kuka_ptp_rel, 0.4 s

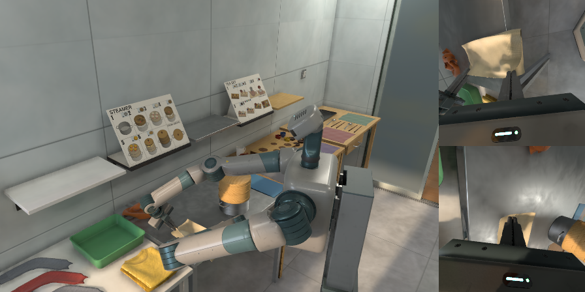R joints 81 -5 -123 39 95 -93 -116, 690 -134 30, -20 -52 -83, -28 -78 56, 2. L joints 65 12 -111 127 -160 93 12, 446 -52 29, 54 -20 -82, -77 27 -58, 2. Torso joints 762. Base. Camera -6 1148 1126, 31 -86 -40, -94 -34 1

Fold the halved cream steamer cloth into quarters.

R: PTP_REL {A1 -0.02, A2 0.12, A3 0.04, A4 0.04, A5 -0.04, A6 0.01, A7 -0.06}
R: GRIP(0.4)
L: PTP_REL {A1 -0.04, A2 -0.09, A3 0.02, A4 -0.14, A5 0.03, A6 -0.06, A7 -0.04}
L: GRIP(0.0)
